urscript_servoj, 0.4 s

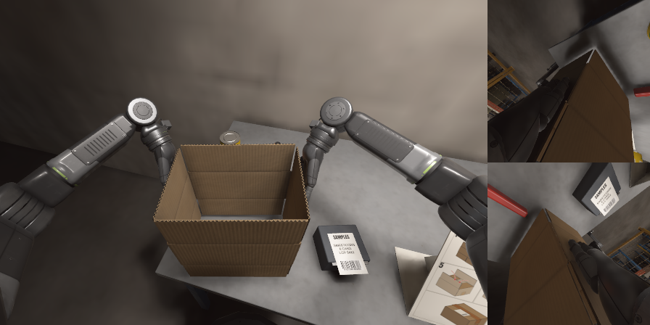R joints 68 30 -70 78 115 -96 143, 422 -38 255, -29 91 -31, -49 -42 -76, 30, tips 56 104 74, 27 144 96, 5 154 101, -17 145 98, -39 120 89. L joints 55 42 -52 85 110 -103 143, 413 145 247, -17 -94 -30, 55 -34 76, 30, tips 56 -104 74, 27 -143 96, 4 -154 102, -18 -145 97, -40 -122 87. Torso joints 373. Base. Head 5 47. Camera 74 9 705, 68 6 -73, 9 -100 0
servoj([1.1896, 0.5185, -1.2235, 1.3585, 2.0043, -1.6717, 2.4951]) # right
rq_move(176) # right
set_thumb([0.056, 0.104, 0.074]) # right
set_index([0.027, 0.144, 0.096]) # right
set_middle([0.005, 0.154, 0.101]) # right
set_ring([-0.017, 0.145, 0.098]) # right
set_little([-0.039, 0.120, 0.089]) # right
servoj([0.9580, 0.7394, -0.9110, 1.4751, 1.9187, -1.7905, 2.5006]) # left
rq_move(176) # left
set_thumb([0.056, -0.104, 0.074]) # left
set_index([0.027, -0.143, 0.096]) # left
set_middle([0.004, -0.154, 0.102]) # left
set_ring([-0.018, -0.145, 0.097]) # left
set_little([-0.040, -0.122, 0.087]) # left
set_torso([0.373])
set_base([0.000, 0.000, 0.0000])
set_head([0.0890, 0.8196])

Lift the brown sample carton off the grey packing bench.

servoj([1.1346, 0.5534, -1.2141, 1.3439, 2.0017, -1.6444, 2.4261]) # right
rq_move(197) # right
set_thumb([0.055, 0.104, 0.074]) # right
set_index([0.026, 0.137, 0.103]) # right
set_middle([0.004, 0.145, 0.111]) # right
set_ring([-0.017, 0.144, 0.099]) # right
set_little([-0.040, 0.122, 0.086]) # right
servoj([0.9028, 0.7706, -0.9017, 1.4478, 1.9203, -1.7561, 2.4187]) # left
rq_move(196) # left
set_index([0.026, -0.141, 0.099]) # left
set_middle([0.004, -0.141, 0.114]) # left
set_ring([-0.017, -0.140, 0.102]) # left
set_little([-0.040, -0.124, 0.084]) # left
set_base([0.000, 0.000, -0.0002])
